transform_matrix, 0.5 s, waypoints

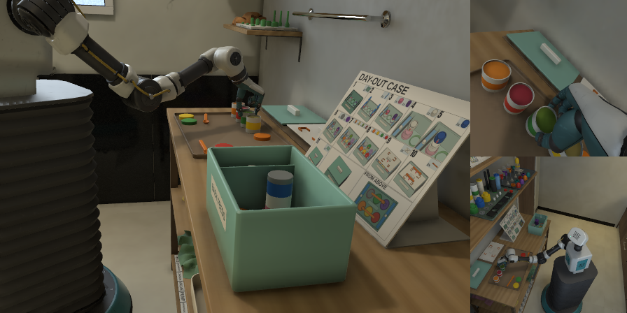R 681 -246 838, 2 7 -100, 97 -26 0, 28, tips 15 16 124, 14 75 125, 6 43 66, -9 40 58, -21 40 53. Base. Camera -365 -1230 1186, 67 66 -34, 72 -70 4
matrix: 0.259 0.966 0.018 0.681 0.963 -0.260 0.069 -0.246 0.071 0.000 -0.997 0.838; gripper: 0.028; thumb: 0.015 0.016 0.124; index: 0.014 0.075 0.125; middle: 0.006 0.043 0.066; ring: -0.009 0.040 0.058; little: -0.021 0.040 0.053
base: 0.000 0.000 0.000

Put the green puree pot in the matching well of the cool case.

matrix: 0.251 0.968 0.014 0.678 0.966 -0.251 0.066 -0.254 0.067 -0.003 -0.998 0.903; gripper: 0.013; thumb: 0.016 0.034 0.121; index: 0.016 0.058 0.122; middle: 0.006 0.044 0.063; ring: -0.010 0.042 0.056; little: -0.021 0.041 0.052
base: 0.000 0.001 0.001
